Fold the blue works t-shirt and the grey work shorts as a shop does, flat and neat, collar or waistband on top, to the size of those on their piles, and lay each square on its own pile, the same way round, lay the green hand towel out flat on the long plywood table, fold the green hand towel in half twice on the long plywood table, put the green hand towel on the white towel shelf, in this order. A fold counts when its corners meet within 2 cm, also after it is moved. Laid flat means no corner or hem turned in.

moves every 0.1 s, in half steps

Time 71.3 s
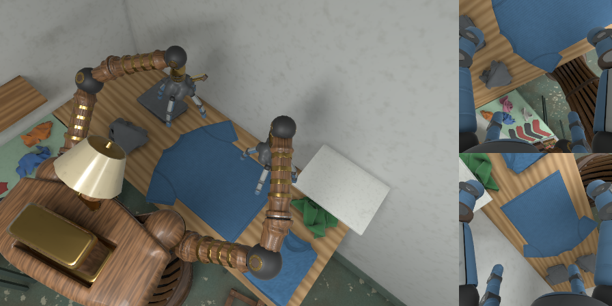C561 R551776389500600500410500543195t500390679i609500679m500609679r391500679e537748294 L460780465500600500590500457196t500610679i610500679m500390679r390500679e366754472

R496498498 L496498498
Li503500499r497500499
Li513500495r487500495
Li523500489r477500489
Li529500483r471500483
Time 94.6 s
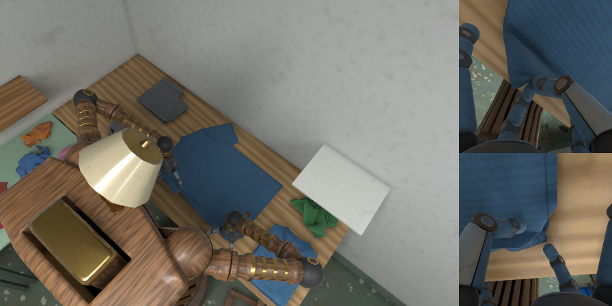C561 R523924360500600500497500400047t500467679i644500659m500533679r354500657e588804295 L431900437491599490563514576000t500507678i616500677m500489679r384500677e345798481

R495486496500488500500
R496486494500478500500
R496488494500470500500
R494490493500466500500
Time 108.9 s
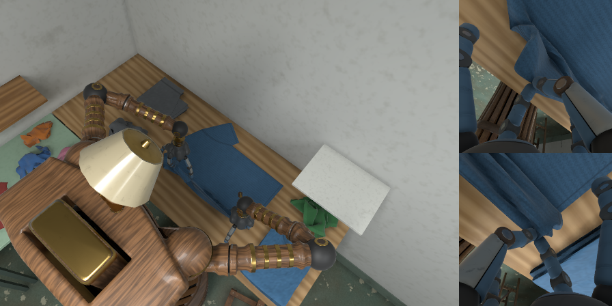C561 R534905370500600500578500437000t500490679i615500677m501510679r384500677e591776306 L444892449487598484562521576000t500507678i616500677m500489679r384500677e357793486

R470508469 L458512451510500493500
R473512471 L460520452507500494500
R475518472 L463526455505500493500
R474520474 L466530459507500494500
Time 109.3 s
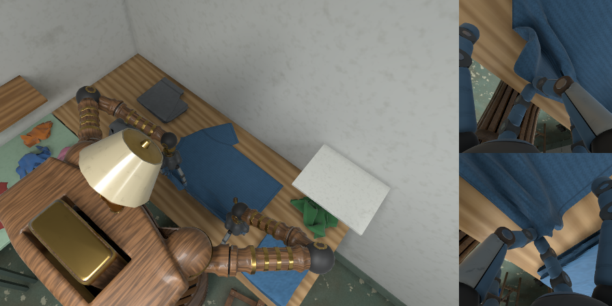C561 R528908364500600500578500437000t500490679i615500677m501510679r384500677e591781304 L435898439492599490563513577000t500507678i616500677m500489679r384500677e349795483

R477518477 L470528465506500496500
R484514482 L477522472503502497500
R490510489 L486516483
R495506491 L490510489503500499500
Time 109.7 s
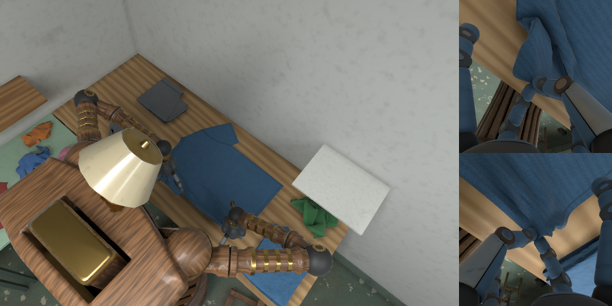C561 R525911360500600500577500437000t500490679i615500677m501510679r384500677e590785303 L431902434494600493563509577000t500507678i616500677m500489679r384500677e346799481

hold
L497500497500500500500
hold
R498500499
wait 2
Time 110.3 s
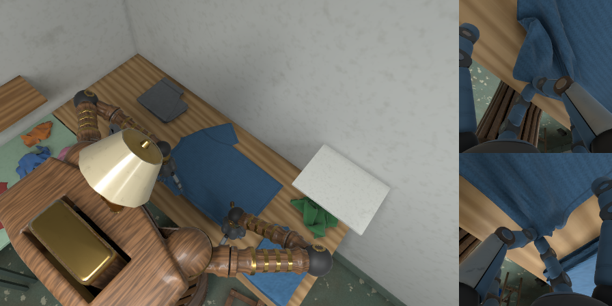C561 R525912360500600500578500437000t500490679i615500677m501510679r384500677e590786302 L431903434494600493563509577000t500507678i616500677m500489679r384500677e345800481

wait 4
R497500497 L497500497
R496502494 L494504493503500499500
R493504490 L488510488503500497500
R489508486 L483514484503500497500
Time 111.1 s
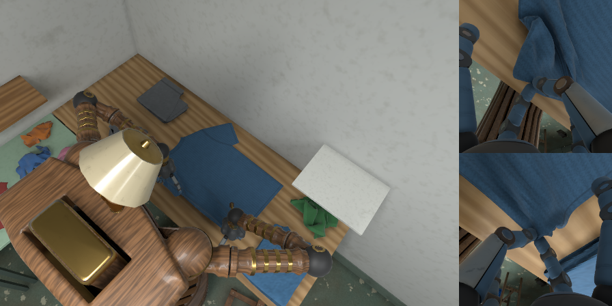C561 R524913359500600500578500437000t500490679i615500677m501510679r384500677e590787302 L429904432495600495563507577000t500507678i616500677m500489679r384500677e344801480

R485512480 L479520478504500495500
R484514478 L474526474507500494500
R484514478 L473528473507500494500
R485514480 L473526473506500496500
